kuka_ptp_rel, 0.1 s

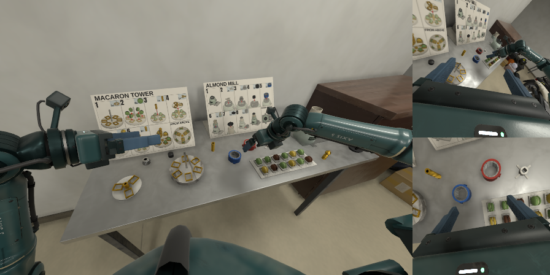R joints 76 69 -82 114 -112 67 40, 493 -297 109, 43 7 -90, 14 -99 -1, 110. L joints 26 27 -3 140 -110 82 21, 396 95 288, 50 -79 -34, -70 -61 37, 110. Torso joints 343. Base. Camera 114 -14 502, 76 -13 -63, -17 -99 0

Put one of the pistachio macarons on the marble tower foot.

R: PTP_REL {A1 -0.13, A2 0.09, A3 -0.57, A4 -0.51, A5 -0.02, A6 -0.47, A7 -0.15}
L: PTP_REL {A1 -0.07, A2 -0.01, A3 0.00, A4 -0.04, A5 -0.01, A6 -0.04, A7 -0.08}
